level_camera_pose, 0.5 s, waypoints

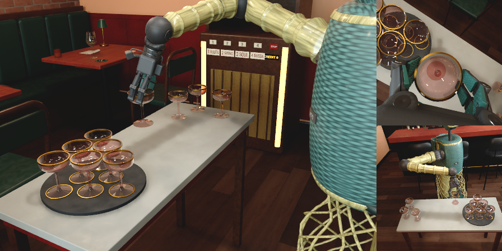R -170 378 1206, -32 94 9, 25 -1 97, 89. Base. Camera 621, -1 38 92, 100 2 0
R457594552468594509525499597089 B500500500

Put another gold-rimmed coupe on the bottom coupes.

R426586516467594495486500599084
